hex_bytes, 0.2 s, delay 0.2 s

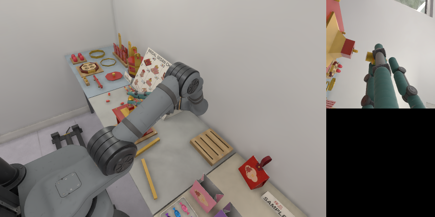R -118 497 577, -98 5 17, -18 -46 -87, 31. Base. Camera 1505, 4 70 72, 100 -5 0

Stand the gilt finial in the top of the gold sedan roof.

8297DD8077F57FC808CD4800800800
